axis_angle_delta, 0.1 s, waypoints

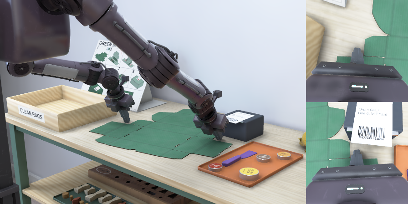R 691 -186 16, 63 11 -77, 18 -98 0, 0. L 619 230 15, 42 8 -90, 18 -98 0, 0. Base. Camera -669 -1228 631, 68 68 -27, 70 -71 -4

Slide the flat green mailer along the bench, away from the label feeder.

right position: -1.8 -0.3 -0.2; rotation: -0.03 1.00 -0.05 0.6
left position: -1.5 -0.2 -0.3; rotation: -0.34 0.06 -0.94 0.7
base: 0.0 0.0 0.0
